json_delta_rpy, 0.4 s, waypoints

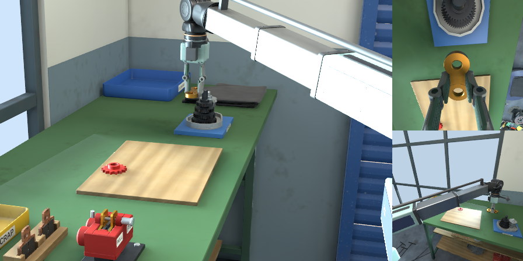R 645 -621 975, 1 -3 -100, -100 3 -1, 24. Base. Camera 283 982 1350, 21 -93 -29, -97 -22 2

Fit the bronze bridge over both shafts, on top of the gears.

{"arm": {"position": {"x": -8.1, "y": -113.7, "z": 2.7}, "rotation": {"roll": 1.6, "pitch": 0.2, "yaw": 1.3}, "grip": 0.16}, "base": {"forward": -0.2, "left": 0.0, "turn_left": 0.0}}
